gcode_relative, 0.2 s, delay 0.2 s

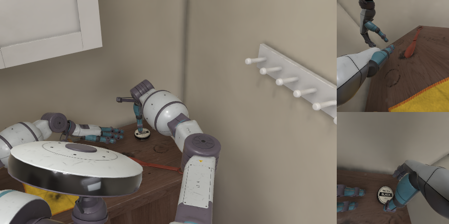R 979 187 934, -1 1 -100, 97 26 0, 100, tips 21 -2 154, 30 119 155, 6 118 155. L 809 331 860, 13 -15 -98, -70 69 -20, 33, tips 73 -128 92, 37 -173 125, 6 -190 126. Camera -356 -306 1992, 79 22 -58, 27 -96 1

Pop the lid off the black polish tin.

T1 G91 G1 X1.1 Y0.4 Z1.2 A0.1 B-0.8 C0.0 S100.4
T2 G91 G1 X0.5 Y-0.2 Z1.3 A0.0 B0.0 C0.0 S33.3
